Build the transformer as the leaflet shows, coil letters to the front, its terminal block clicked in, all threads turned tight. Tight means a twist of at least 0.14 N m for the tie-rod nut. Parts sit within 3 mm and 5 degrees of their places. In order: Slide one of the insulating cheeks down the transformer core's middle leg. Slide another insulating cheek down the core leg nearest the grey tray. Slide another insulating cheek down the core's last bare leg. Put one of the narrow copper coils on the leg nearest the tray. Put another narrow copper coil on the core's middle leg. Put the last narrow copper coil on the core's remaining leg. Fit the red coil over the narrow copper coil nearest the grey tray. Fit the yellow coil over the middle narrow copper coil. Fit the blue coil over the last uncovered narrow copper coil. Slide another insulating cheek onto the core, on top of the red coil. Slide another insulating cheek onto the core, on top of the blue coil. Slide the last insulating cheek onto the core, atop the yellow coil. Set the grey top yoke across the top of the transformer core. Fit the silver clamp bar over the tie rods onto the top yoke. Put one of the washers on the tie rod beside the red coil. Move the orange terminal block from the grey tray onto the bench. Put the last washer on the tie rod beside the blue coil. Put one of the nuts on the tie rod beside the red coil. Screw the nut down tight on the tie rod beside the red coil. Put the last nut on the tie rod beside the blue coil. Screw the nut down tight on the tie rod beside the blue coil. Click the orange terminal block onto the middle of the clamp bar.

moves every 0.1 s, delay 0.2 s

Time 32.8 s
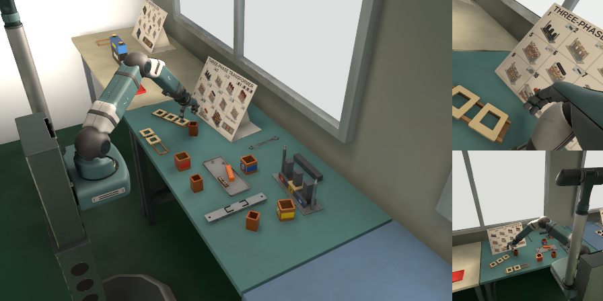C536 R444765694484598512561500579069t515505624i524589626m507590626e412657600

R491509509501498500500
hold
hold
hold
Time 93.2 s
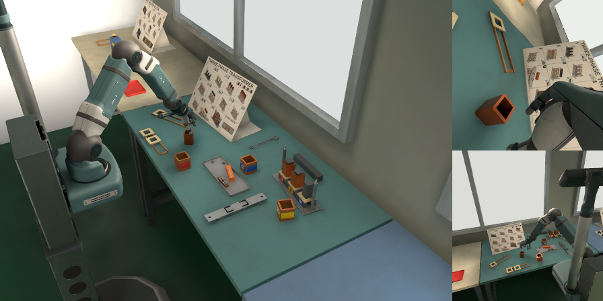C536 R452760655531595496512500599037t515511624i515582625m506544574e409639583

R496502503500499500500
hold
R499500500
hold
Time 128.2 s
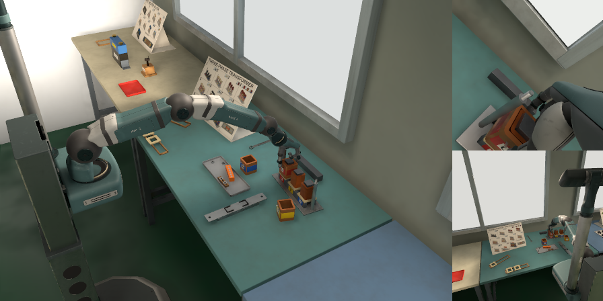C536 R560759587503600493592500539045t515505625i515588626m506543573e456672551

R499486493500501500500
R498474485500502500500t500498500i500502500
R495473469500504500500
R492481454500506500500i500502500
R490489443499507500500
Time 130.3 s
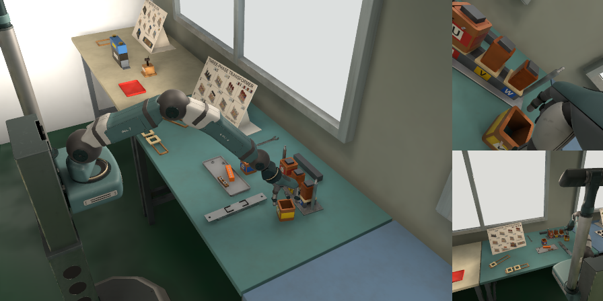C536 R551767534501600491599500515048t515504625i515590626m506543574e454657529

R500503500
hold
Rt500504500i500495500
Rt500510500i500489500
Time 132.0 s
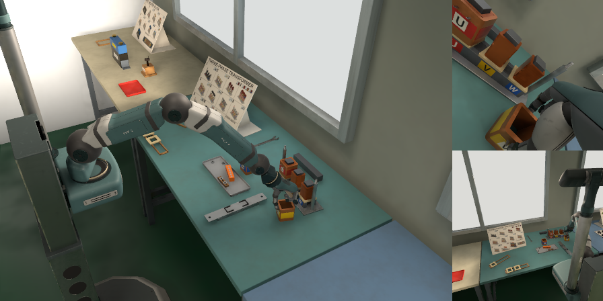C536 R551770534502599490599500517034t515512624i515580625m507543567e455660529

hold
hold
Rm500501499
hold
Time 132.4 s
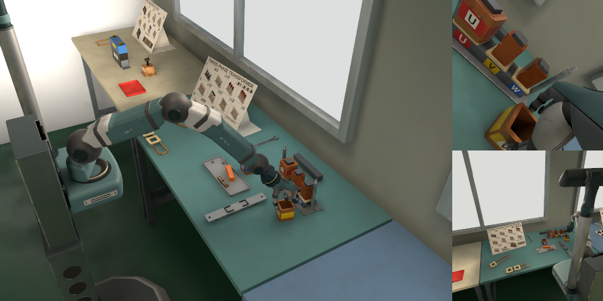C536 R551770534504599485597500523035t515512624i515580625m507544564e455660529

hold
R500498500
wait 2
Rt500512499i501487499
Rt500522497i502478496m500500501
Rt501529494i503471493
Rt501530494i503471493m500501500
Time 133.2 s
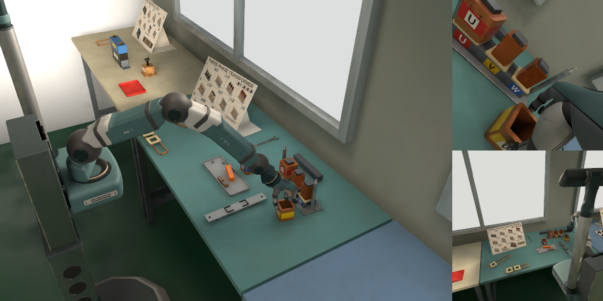C536 R551770534504599485597500523035t515512624i515580625m507544563e455660529

Rt502531494i503470493
hold
R500496501t502529494i504472493m500500499
R502484504t501527495i503474495
R504469509500499500500t501525495i502476495
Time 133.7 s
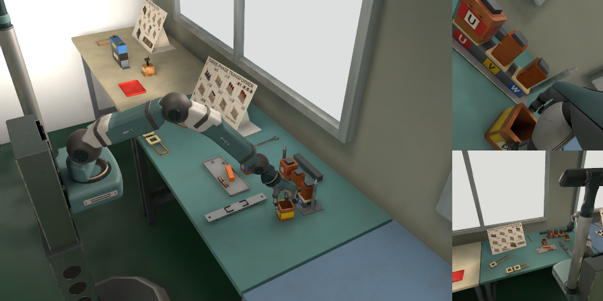C536 R551770534504599485597500523034t515513624i515579625m506545563e455660529

R508455517500497500500t501524496
R511447525500496500500
R514447531500495500500t501523496i503477496
R515452535500495500500i503478496
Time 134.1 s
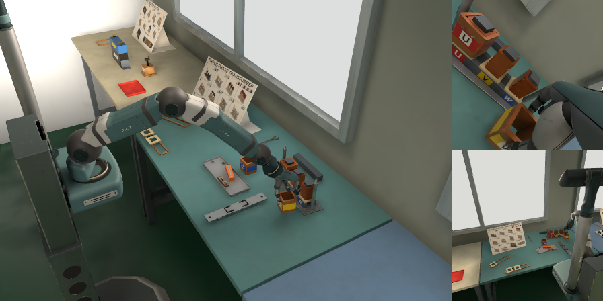C536 R554756539504599485597500526034t515512624i514579625m507545563e451653532

R518464539501495500500t501522496
R519479543501495500500
R517494540500495500500t501523496i502477496
R514503533500496500500t502525496i503476495
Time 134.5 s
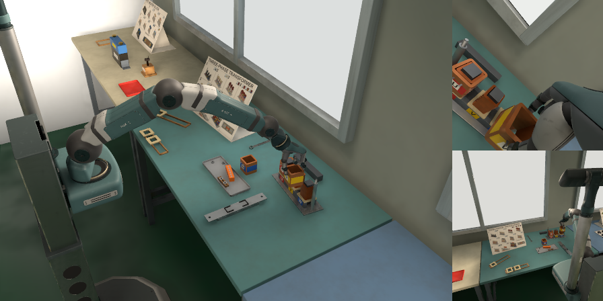C536 R560739553505599486595500532034t515513624i515579625m507545563e451652536

R510508523500497499500
R507510515500498499500
R503506508i502475495
R500501503t501526495i502474494
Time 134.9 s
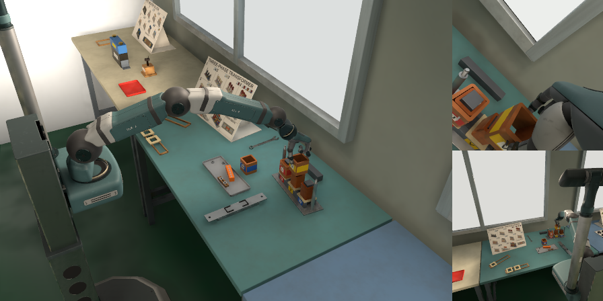C536 R567740567506599486592500539034t515513624i516579625m507545563e455665543

hold
hold
hold
R500501500
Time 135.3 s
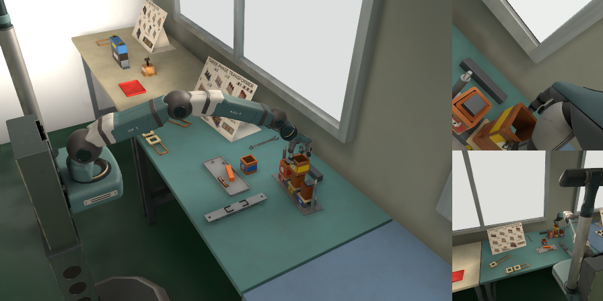C536 R567742569506599487592500539034t515513624i515579625m507545563e456666543

R500502500501501500500
R499503500
R499503501t501525496i502475495
R500503501
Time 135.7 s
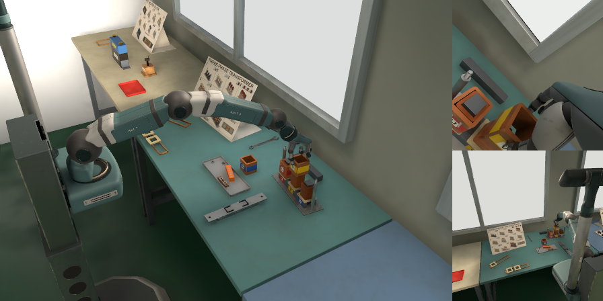C536 R567743569506599487592500539034t515513624i515579625m507545563e456666543

R500504500
R500503499
R499503499t502524496i503477496
R499503500
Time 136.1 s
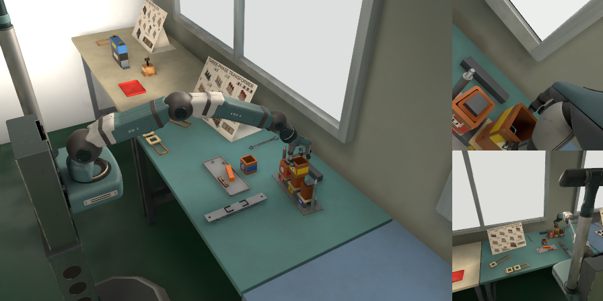C536 R567745569506599487592500538034t515512624i515579625m507545563e456667543

R499503500
R500501500
Rt502526496i502475495
hold
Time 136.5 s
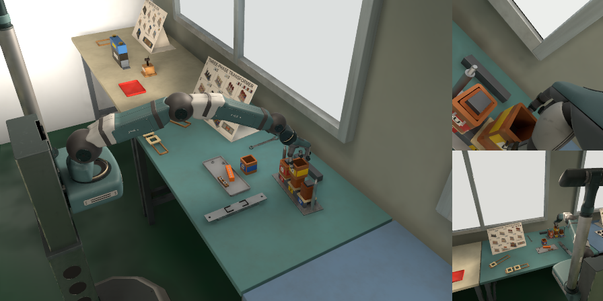C536 R567747569506599487592500538034t515513624i516579626m507545563e456668543

hold
R499507500
R499516500500501501500t502527495i502474494
R500521500
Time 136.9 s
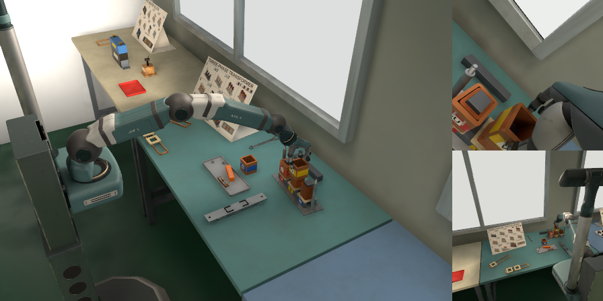C536 R567748569506599487592500538034t515513625i516579626m507545563e457669543

R500519500
R499517500
R499513500
R500507500
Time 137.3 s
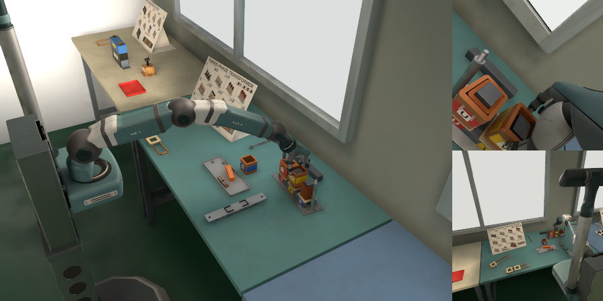C536 R567757569504599488593501538034t515513625i516579626m507545563e458673544

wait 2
R500499500t502521497i501480497
Rt500507499i500493499
Rt500499500i500501500
Rt500497500i501503500
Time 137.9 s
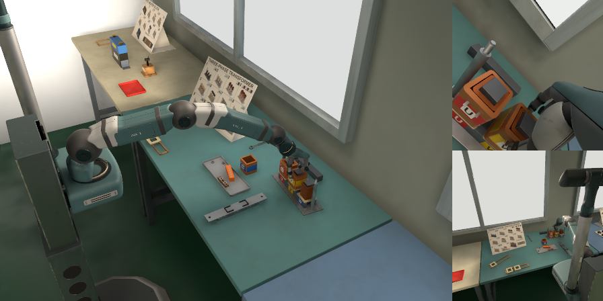C536 R567760569505599488593500538034t515513625i516579625m507545563e458676544

Rt500495500i501505500
R499500499500500500500t500493500i500508500m500499505
Rt500495500i499505500m500498507
Rt500498500m500499508
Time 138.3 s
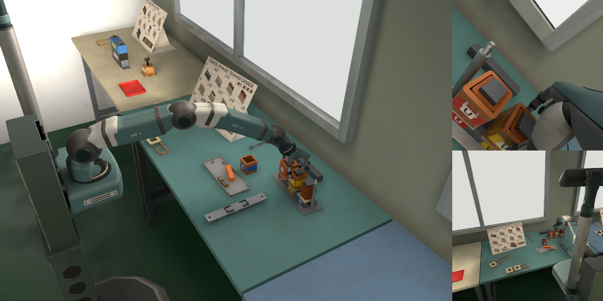C536 R567759569505599488593500538043t515507625i517586626m507545564e458675544

Rm500500506
Rt500501500m500500504
Rm500500503
hold
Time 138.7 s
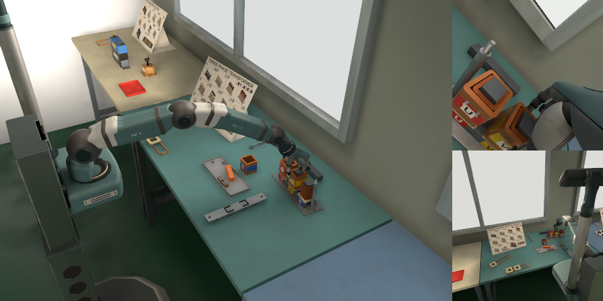C536 R567759569505599488593500538045t515505625i516588626m507544572e458675544

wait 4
R500501500
hold
hold
hold
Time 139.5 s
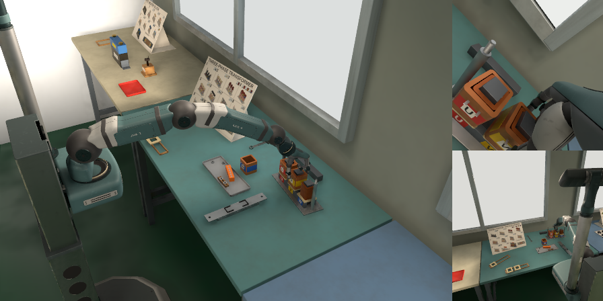C536 R567760569505599488593500538045t515505625i516588626m507543574e458676544

R496484503t500498500i500502500
R489469508501499500500
R476463518502499500500
R464466528503499501500
R457469534504499502500
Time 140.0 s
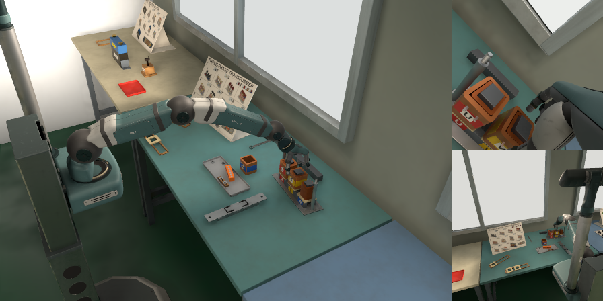C536 R565753570505599488592500538047t515504625i516589626m507543574e457669544

R453476536504499503500
R453491535504499503500
R455508534504498503500
R458524533504498503500
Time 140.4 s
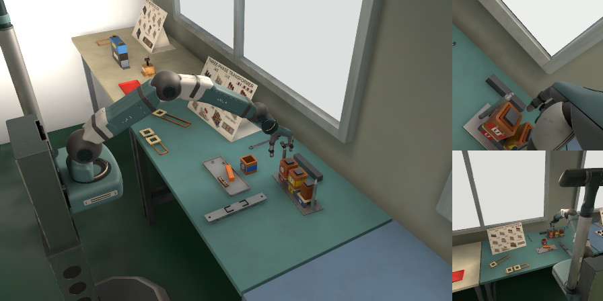C536 R545740586503600494592499540048t515504625i516590626m507543574e443645549

R461533532503498502500
R466533528503497502500
R471531523
R479526517501498501500
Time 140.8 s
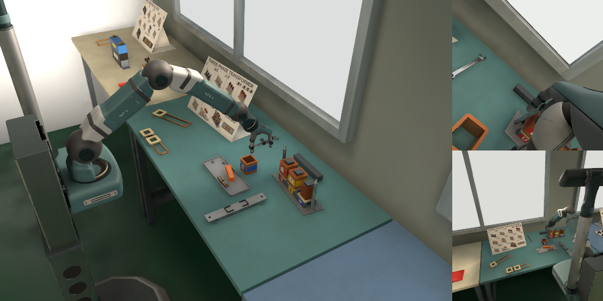C536 R527751599501600499591500543048t515504625i516590626m507543574e439644555

R485521512500498500500
R492511506500499500500
R497503503
R499500501500500500500
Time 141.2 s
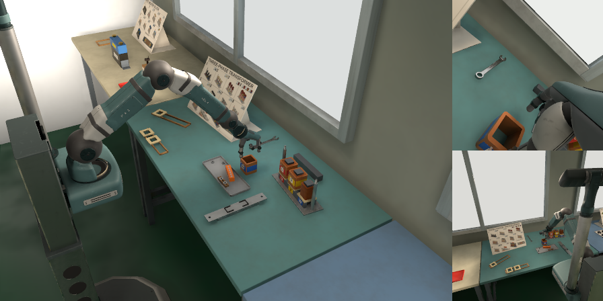C536 R520760605500600501589500545048t515504625i516590626m507543574e439646559

hold
R501502500
R501510499
R501519498
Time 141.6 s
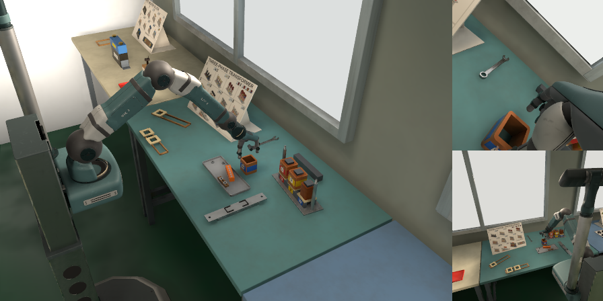C536 R519761605500600501589500546048t515504625i516590626m507543574e439647559

R500521499
R500517500
R500509500
hold
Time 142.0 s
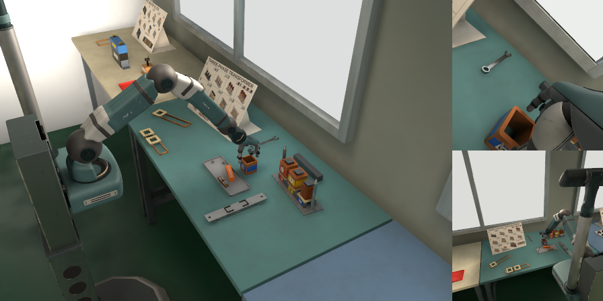C536 R519768605499600501589500545048t515504625i516590626m507543574e442651560

hold
Rt500504500i500495500
Rt500510500i500489500
Rt500510500i500489500
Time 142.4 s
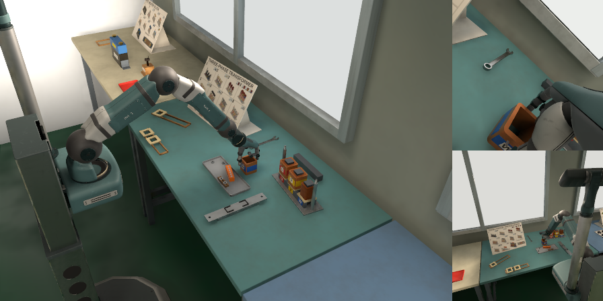C536 R519770605500600501589500545047t515504625i516589626m507543574e443652561

Rt500509500i500496500
Rt500498500
Rt500502500i500495500m500500499
Rt500506499i500490499m500500497
hold
Rt501509499i501489499m500500497
Rm500500497
Rt500509499m500500497
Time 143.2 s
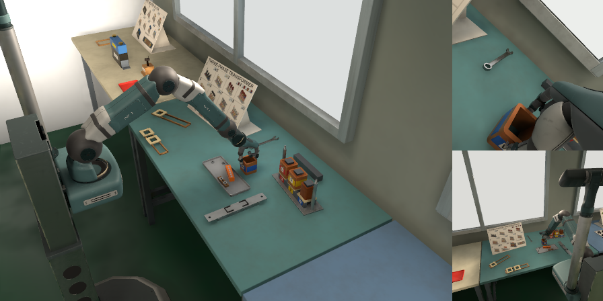C536 R519770605500600501589500545035t515511624i515580625m507544571e443652561

Rm500500497
hold
R499500500499499500500m500500497
R499500501496493498500
R499499502492487495500m500500497
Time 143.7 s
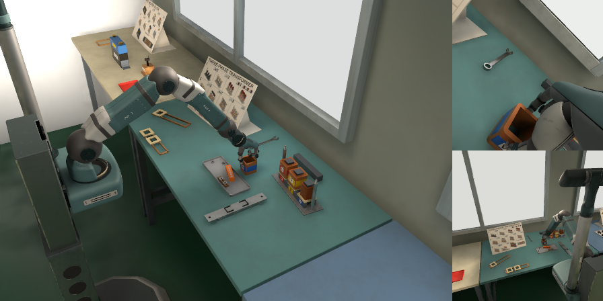C536 R519770605500600501589500545035t515512624i515580625m507544567e443652561

R499500502490484494500
R498500502490484493500
R498500501491485493500m500501499
R498500501493487493500
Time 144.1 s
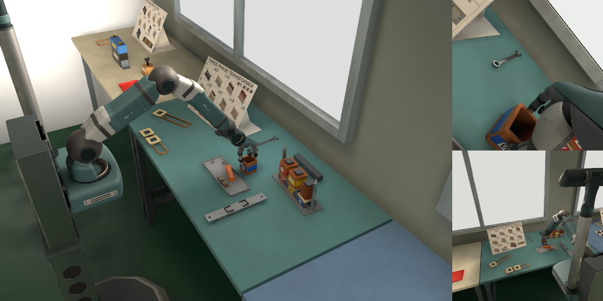C536 R519770605506599491581500559035t516511624i515580625m507544564e442652561

R498500501496492496500
R499500501498497499500
hold
R500500500500500500500
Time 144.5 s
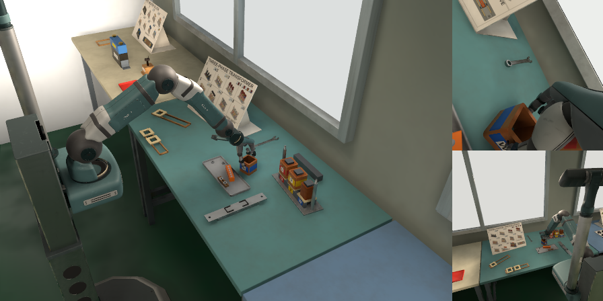C536 R519770605518597484569500573035t516511624i515580625m507545563e442652562

Rt500513499i501488498
Rt500522497i502479496m500500501
Rt501530494i503471493
Rm500501500
Rt501531494i503470493
Rm500500499
Rt501529494i503471493
R501497499t501526495i503474494
R506484495500501500500t501524496i503476495
R512469488500503500500t500523497i502477496
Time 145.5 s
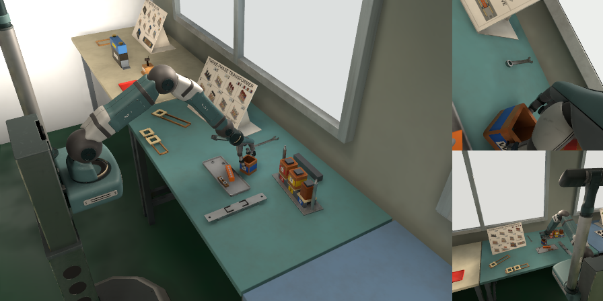C536 R519770605518597483568500573034t515512624i515579625m507545563e442652562

R522458479500505500500i502478496
R530453470500507500500t501522497
R536453466501508500500
R538456463501509500500t501524496i502477495
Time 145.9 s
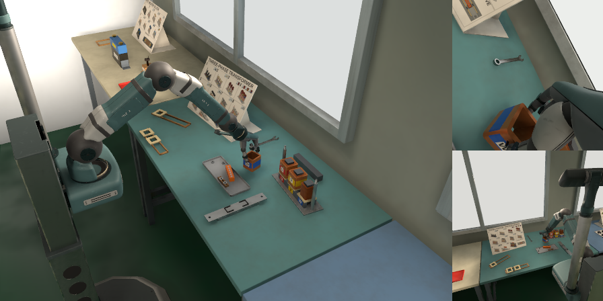C536 R526757599517597482572500569035t515512624i516579626m507545563e440645556

R541465460500509500500
R544474457500510500500
R546484455500510501500t502525496i502476495
R547490454500510500500
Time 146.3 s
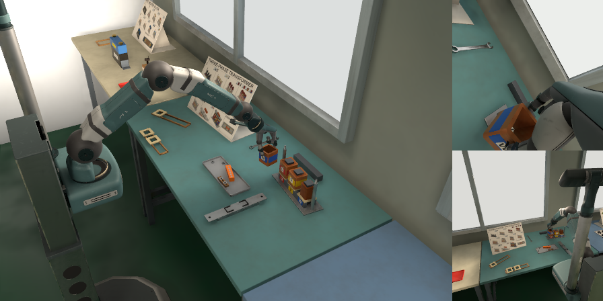C536 R540742585514597481580500560035t515512624i516579626m507545563e441643549

R545494455500509499500
R542498457500508499500
R536502464500506499500
R529506471500505499500
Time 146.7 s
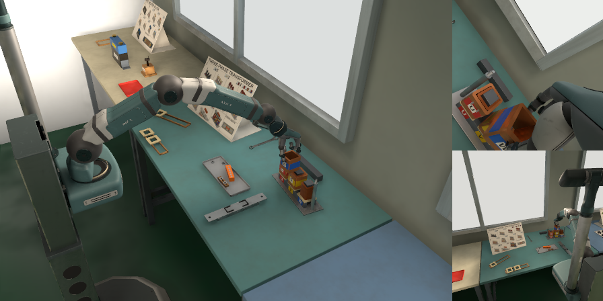C536 R560737566510597480588501548035t515512624i516579626m507545563e450654542

R521509479500504499500
R513510486
R506506493500501499500
R502501498
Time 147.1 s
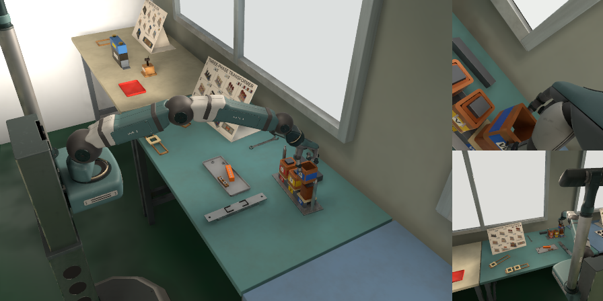C536 R573740553508598480591501541035t515512624i516579626m507545563e458669537

hold
hold
hold
R500500500500501500500
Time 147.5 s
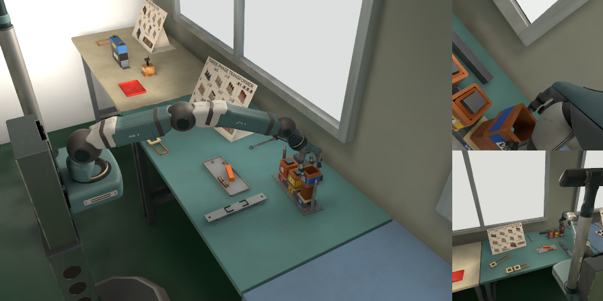C536 R575742552509598480592500540035t515512624i516579626m507545563e459673537

R500502500501501500500
R499504500501501500500
R499504499501501500500
R500503499501501500500
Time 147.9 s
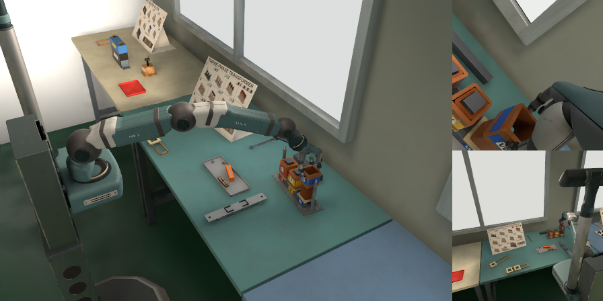C536 R575743552509598480592500539035t515512624i516579626m507545563e459673537

R500503500
R499503500
R499503500
R500503500
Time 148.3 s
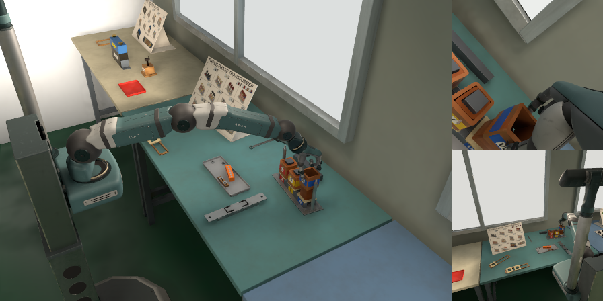C536 R575745552508598481593500538035t515512624i516579626m507545563e459674536

R500503500
R500501500
R499499500t502526495i501475494
hold
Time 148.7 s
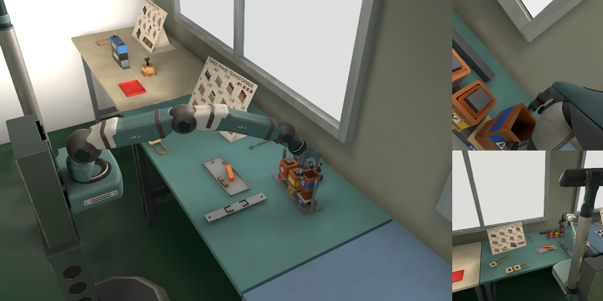C536 R575747552508598481593500538035t515512624i516579626m507545563e460675537

hold
R500506500t502525496i503476495
R500515500t502524496i503477495
R500521500t501523497i503478496
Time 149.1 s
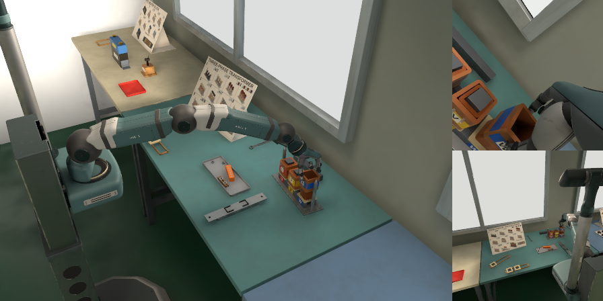C536 R575748552508598481592500538034t516512624i514579625m507545563e460675537

R499520500
R499517500
R499513501t500524496i502477495
R499506500t500525496i502476495
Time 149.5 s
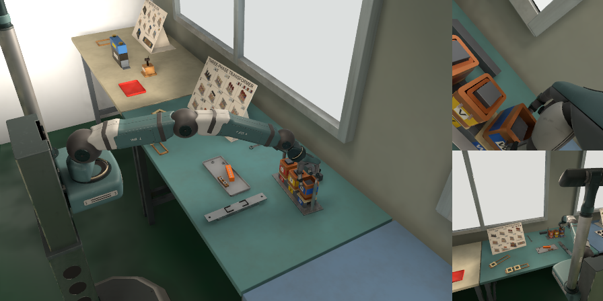C536 R575756552508598481592500538035t516512625i515579625m507545563e461680537

R499501500
hold
hold
R500500500t500513499i501488499
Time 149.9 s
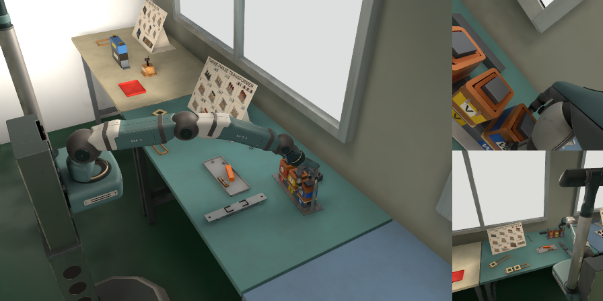C536 R575760552508598481592500538035t516512625i515579625m507545563e461682537

Rt501500500i501500500
Rt500498500i500502500
Rt500496500i500504500
Rt500493500i500508500m500499503
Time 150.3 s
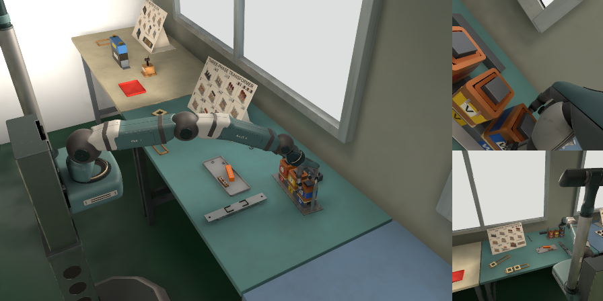C536 R575760552508598481592500538037t516510625i515581626m507545563e461682537

Rm500499506
Rt500498500i500504500
Rm500500506
Rm500500506
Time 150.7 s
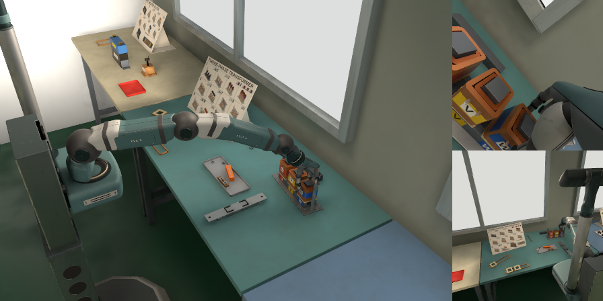C536 R575760552508598481592500538046t516504625i515588626m507544567e461682537

hold
hold
R500491500
R500483500
